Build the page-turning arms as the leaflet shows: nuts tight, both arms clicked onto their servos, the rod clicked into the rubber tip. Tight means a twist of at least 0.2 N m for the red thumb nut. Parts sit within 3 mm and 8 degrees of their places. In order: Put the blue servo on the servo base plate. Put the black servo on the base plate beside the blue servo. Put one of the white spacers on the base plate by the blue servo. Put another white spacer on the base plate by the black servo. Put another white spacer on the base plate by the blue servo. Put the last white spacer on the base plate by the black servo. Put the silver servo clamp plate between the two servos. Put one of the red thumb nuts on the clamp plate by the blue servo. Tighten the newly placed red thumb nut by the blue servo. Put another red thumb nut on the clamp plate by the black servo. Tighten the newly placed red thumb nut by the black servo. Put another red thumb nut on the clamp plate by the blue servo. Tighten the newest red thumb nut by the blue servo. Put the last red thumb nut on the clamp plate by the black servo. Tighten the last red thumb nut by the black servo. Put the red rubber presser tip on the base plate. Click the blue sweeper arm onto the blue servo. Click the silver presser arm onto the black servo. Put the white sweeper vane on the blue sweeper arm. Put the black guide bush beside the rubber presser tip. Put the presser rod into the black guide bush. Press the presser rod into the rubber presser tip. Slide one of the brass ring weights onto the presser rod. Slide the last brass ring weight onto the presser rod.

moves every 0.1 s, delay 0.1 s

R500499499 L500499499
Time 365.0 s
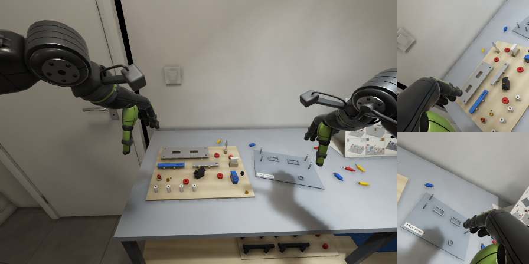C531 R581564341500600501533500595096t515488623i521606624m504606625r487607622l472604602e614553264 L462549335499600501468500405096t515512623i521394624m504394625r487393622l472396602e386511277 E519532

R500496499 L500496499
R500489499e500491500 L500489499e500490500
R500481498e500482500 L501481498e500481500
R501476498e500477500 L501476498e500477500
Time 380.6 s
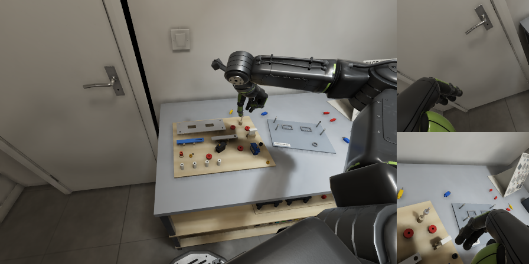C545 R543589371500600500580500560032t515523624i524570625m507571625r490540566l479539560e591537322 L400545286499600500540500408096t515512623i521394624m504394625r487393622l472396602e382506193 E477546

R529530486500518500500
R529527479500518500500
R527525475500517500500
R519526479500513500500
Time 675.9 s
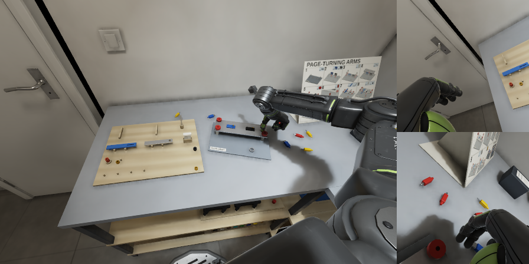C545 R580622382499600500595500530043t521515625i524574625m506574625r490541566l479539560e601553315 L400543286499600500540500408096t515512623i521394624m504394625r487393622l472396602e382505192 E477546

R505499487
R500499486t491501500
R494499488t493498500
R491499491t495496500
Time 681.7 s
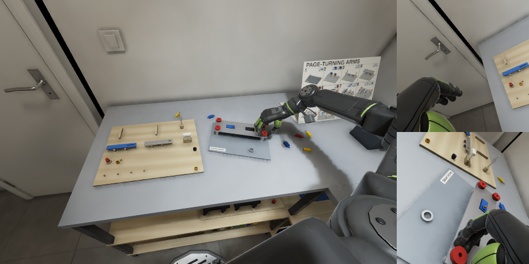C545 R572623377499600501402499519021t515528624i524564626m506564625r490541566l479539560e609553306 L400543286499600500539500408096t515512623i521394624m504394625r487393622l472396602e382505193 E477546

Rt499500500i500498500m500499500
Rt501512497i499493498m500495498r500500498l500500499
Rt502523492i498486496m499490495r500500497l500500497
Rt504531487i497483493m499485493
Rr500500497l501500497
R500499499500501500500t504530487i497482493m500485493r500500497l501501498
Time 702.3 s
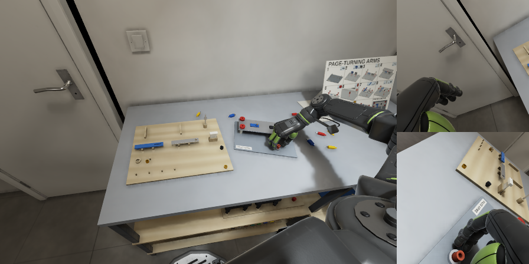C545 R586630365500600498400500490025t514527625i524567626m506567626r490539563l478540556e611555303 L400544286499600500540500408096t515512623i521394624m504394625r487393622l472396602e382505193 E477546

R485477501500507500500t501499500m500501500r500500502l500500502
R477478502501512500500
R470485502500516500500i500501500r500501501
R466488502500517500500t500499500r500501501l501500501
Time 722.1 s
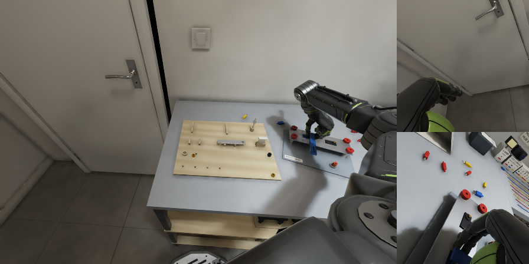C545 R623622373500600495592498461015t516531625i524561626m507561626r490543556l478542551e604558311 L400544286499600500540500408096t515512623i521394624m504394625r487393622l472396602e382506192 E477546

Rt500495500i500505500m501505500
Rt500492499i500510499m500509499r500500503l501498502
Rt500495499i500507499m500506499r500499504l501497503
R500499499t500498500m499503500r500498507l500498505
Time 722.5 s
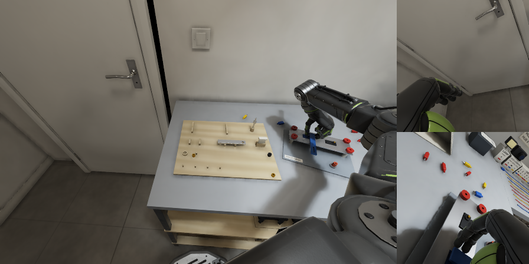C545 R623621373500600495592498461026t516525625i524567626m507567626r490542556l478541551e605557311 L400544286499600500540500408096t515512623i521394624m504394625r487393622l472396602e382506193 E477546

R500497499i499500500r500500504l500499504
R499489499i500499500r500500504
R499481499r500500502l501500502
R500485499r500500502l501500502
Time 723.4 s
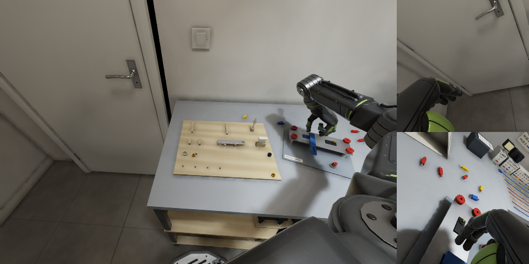C545 R624616373500600495592498461031t515523625i524570625m506570626r490541566l478539560e605556310 L400544286499600500540500408096t515512623i521394624m504394625r487393622l472396602e382505193 E477546

R498494498
R497487496
R491485491501495500500
R482490482501488500500
R475495475500484500500
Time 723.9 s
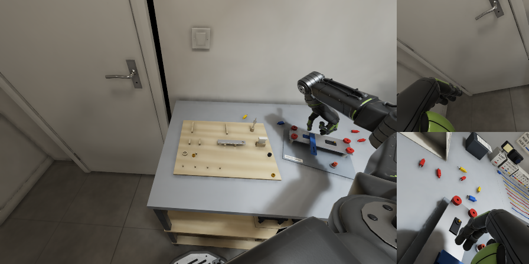C545 R622612371500600496593498464031t515523625i524570625m506570626r490540566l478539560e608554308 L400544286499600500540500408096t515512623i521394624m504394625r487393622l472396602e382505192 E477546

R472498472500482501500
R470499472500482501500
R469499473500482501500
R469499476500482501500
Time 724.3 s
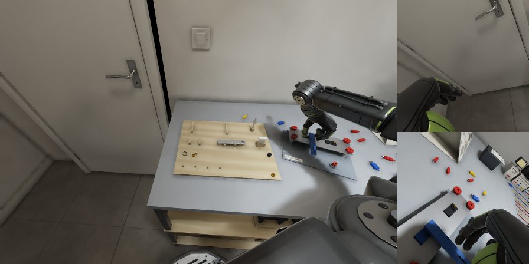C545 R610612360502600497599498489031t515523625i524570625m506570626r490540566l478539560e615550297 L400544286499600500539500408096t515512623i521394624m504394625r487393622l472396602e382505193 E477546

R468499479500481501500
R466499482500481501500
R465499485500482501500
R464499489500482501500
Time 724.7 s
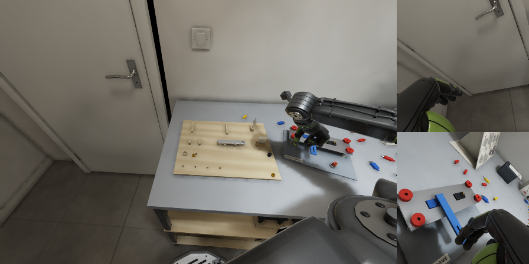C545 R596611351502600498599498517031t515523625i524570625m506570626r490540566l478539560e618547291 L400544286499600500540500408096t515512623i521394624m504394625r487393622l472396602e382505193 E477546

R463499492500482500500
R461500494500482501500
R460500497500482501500
R460499499500482501500
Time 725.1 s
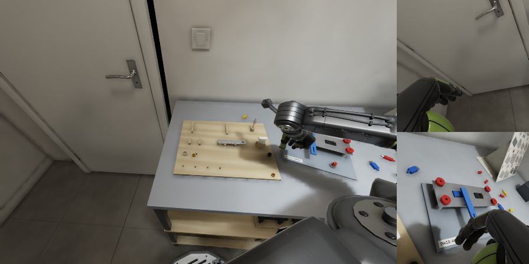C545 R580612347502600499590499543031t515523625i524570625m506570626r490540566l478539560e617549294 L400544286499600500540500408096t515512623i521394624m504394625r487393622l472396602e382505193 E477546

R460499500500482501500e490506519
R461499502501482501500
R462499504501482501500
R463500506500482500500
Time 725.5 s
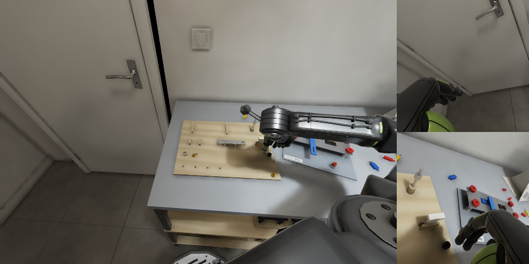C545 R563612347501600500575499566031t515523625i524570625m506570626r490540566l478539560e613552302 L400544286499600500540500408096t515512623i521394624m504394625r487393622l472396602e382506193 E477546

R465499510500482500500
R466499514500482501500
R467499517500482501500
R468499520501482501500
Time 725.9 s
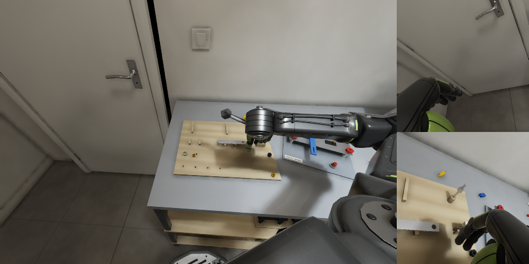C545 R545612353501600500551500586031t515523625i524570625m506570626r490540566l478539560e604557311 L400544286499600500540500408096t515512623i521394624m504394625r487393622l472396602e382506193 E477546

R469499522501482501500e487501514
R470499525500482501500
R470499526500481501500
R472503524500483501500
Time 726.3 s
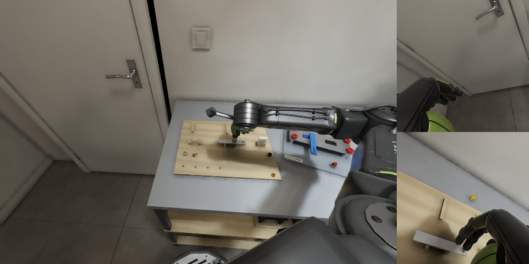C545 R533611362500600500529500596031t515523625i524570625m506570626r490540566l478539560e599557316 L400544286499600500539500408096t515512623i521394624m504394625r487393622l472396602e382505193 E477546

R477509520501486501500
R485517512501490501500
R495526504
R500524500
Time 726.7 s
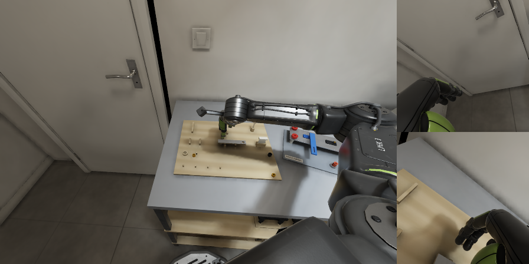C545 R523615370500600500507500600031t515523625i524570625m506570626r490540566l478539560e594560320 L400544286499600500540500408096t515512623i521394624m504394625r487393622l472396602e382505192 E477546

R501511499
hold
R501499499500500500500
hold
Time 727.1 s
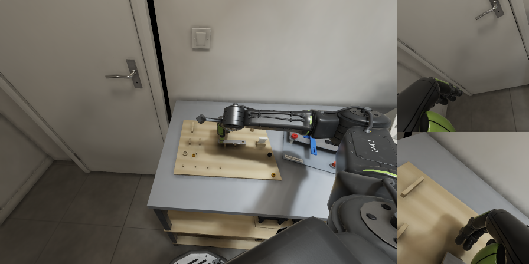C545 R523622371499600500507500600031t515523625i524570625m506570626r490540566l478539560e593562320 L400544286499600500539500408096t515512623i521394624m504394625r487393622l472396602e382505193 E477546

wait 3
R501499499
hold
R501499499
hold
hold
R500508498
R499516498500499500500
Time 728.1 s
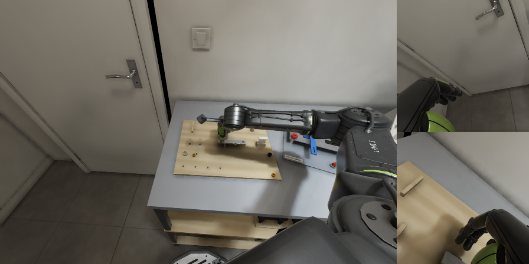C545 R523622371499600500507500600031t515523625i524570625m506570626r490540566l478539560e594562320 L400544286499600500540500408096t515512623i521394624m504394625r487393622l472396602e382505193 E477546

R499516498e497504501
R500511499e498501501
hold
hold
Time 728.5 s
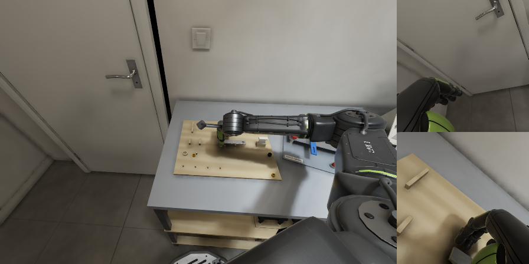C545 R523629370500600500506500600031t515523625i524570625m506570626r490540566l478539560e593564320 L400544286499600500540500408096t515512623i521394624m504394625r487393622l472396602e382505193 E477546

R500499499
Rt500506500i500495500m500494500
hold
Ri500495500m500494500
Rt499505500i500495500m500494500
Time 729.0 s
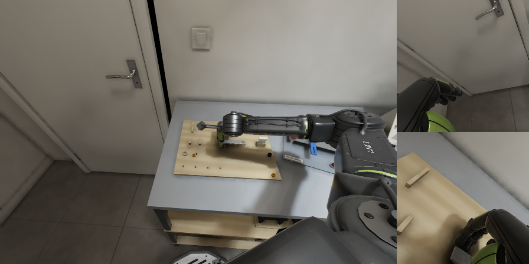C545 R523629370500600500506500600023t516527625i524566625m506566626r490540566l478539560e593564320 L400544286499600500540500408096t515512623i521394624m504394625r487393622l472396602e382506193 E477546

Rt499504500i500495500m500494500
Rt500502500i500495500m500499499
Ri500499500m500497499
Rt501509498i499497499m500495498r500500499l501500499
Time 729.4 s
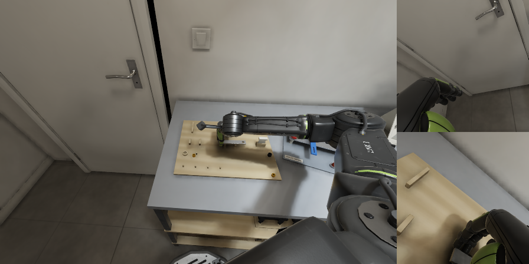C545 R523629370500600500506500600017t515529625i524562626m506562626r490540566l478539560e593564320 L400544286499600500540500408096t515512623i521394624m504394625r487393622l472396602e382506193 E477546

Rt501517495i499494498m499491497r500500497l501500497
Rt502521493i498491497m499489496
Rr500500497
Ri498491497m500489495r500500497l501501497
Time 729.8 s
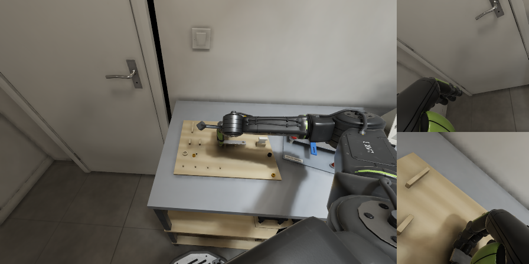C545 R523629370500600500506500600015t515531625i524561626m506561626r490540564l479539557e593564320 L400544286499600500540500408096t515512623i521394624m504394625r487393622l472396602e382505193 E477546

Ri499490497
Rr500500497
Rr500501497l500500498
R501498499
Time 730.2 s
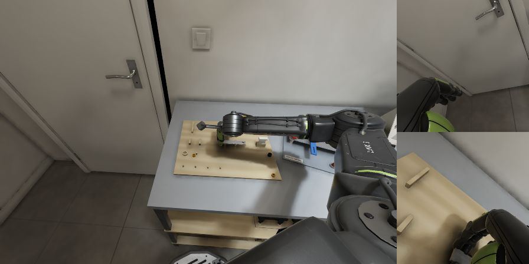C545 R523629370500600500506500600014t516531625i524561626m507561626r490540561l479540555e593564320 L400544286499600500540500408096t515512623i521394624m504394625r487393622l472396602e382505193 E477546

R501495500i498491497r500501497l500500498
R500489500
R500483499
R500478499r500501499l500501499
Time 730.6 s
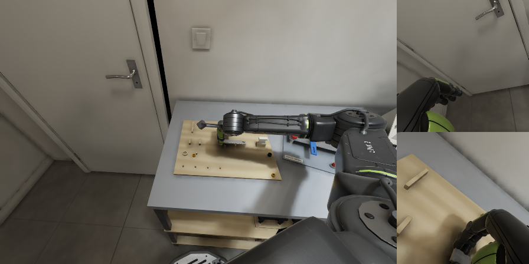C545 R523627371499600500506500600014t515531625i524561626m507561626r490541557l479540552e593563320 L400544286499600500540500408096t515512623i521394624m504394625r487393622l472396602e382505193 E477546

R501477499
R504479498
R508481496r499501499l500501499
R513484493500504499500
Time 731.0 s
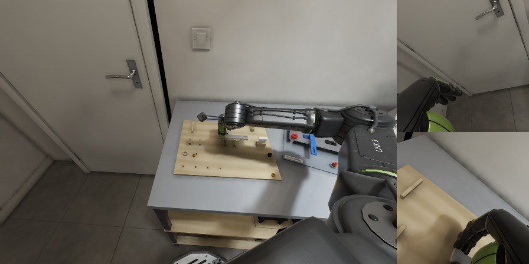C545 R524617370499600500506500600014t515531625i523561626m507561626r490542557l478541551e596560319 L400544286499600500540500408096t515512623i521394624m504394625r487393622l472396602e382505193 E477546

R520487491500510499500
R526492488500514500500
R531495486500517500500
R535497485500518499500
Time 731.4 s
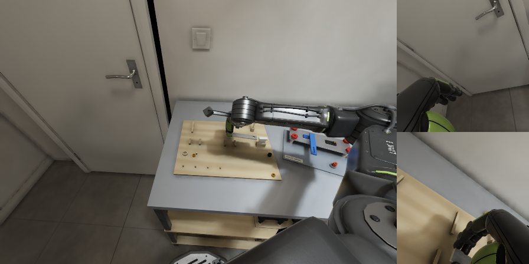C545 R532613367500600501519499598014t515531625i523561626m507561626r490543556l478541551e600558316 L400544286499600500539500408096t515512623i521394624m504394625r487393622l472396602e382505193 E477546

R537499484499518499500
R539500485499519499500
R540499488499519499500
R540499490499518499500
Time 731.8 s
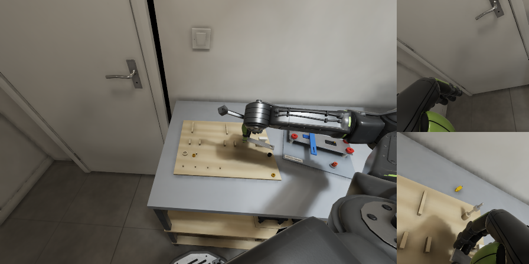C545 R548613360501600500545500589014t515531625i523561626m507561626r490543556l478541551e607556309 L400544286499600500539500408096t515512623i521394624m504394625r487393622l472396602e382506193 E477546

R540499491499518499500t500520494i499491497
R542499493500518499500
R543499494500518499500
R543499495499518499500
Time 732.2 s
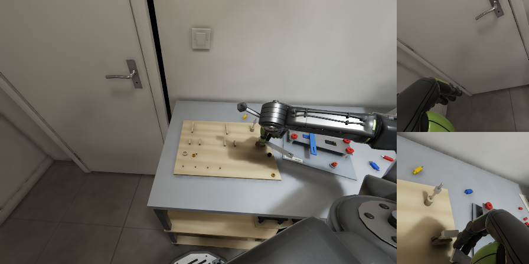C545 R566613357501600499568500573014t515531625i524561625m507561626r490543556l478541551e613552301 L400544286499600500539500408096t515512623i521394624m504394625r487393622l472396602e382506193 E477546

R543499497499519500500
R543499498499519500500
R542499498499518499500
R542499499499518499500
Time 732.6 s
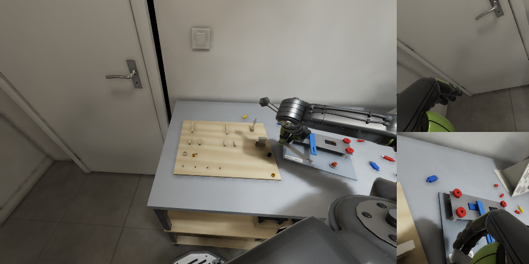C545 R587613355501600497588501548014t514531625i524560625m507561626r490543556l478541551e618548292 L400544286499600500539500408096t515512623i521394624m504394625r487393622l472396602e382506193 E477546

R543499500499518499500
R543498501499518499500t502520493
R542498502500518499500
R541499504500518499500
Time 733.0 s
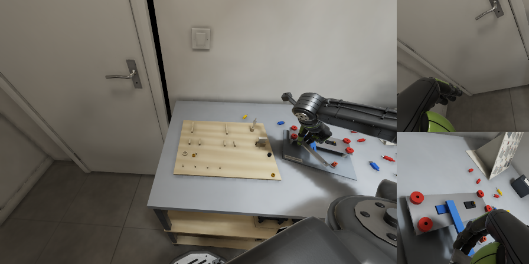C545 R604613355500600496597501526014t514531625i524560625m507561626r490543556l478541551e620546289 L400544286499600500539500408096t515512623i521394624m504394625r487393622l472396602e382506193 E477546

R540499506499518500500
R539499508499518500500
R539499510499519499500
R539498511500519499500
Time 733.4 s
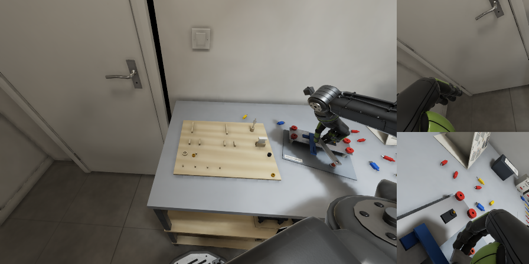C545 R622613358499600495600501498014t515531625i524561625m507561626r490543556l478541551e619547290 L400544286499600500540500408096t515512623i521394624m504394625r487393622l472396602e382506193 E477546

R539498512500518499500
R536501512500516499500
R531506510500514499500e487509524
R521509506500510499500e488507519
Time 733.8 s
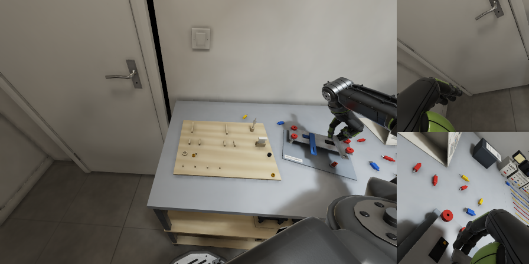C545 R639614363497600494596501471014t515531625i524561625m507561626r490543556l478541551e615551298 L400544286499600500540500408096t515512623i521394624m504394625r487393622l472396602e382506193 E477546

R508509503e493505511
R501507500e498501504
R499502499e500499502
R499499499500500500500e499502501
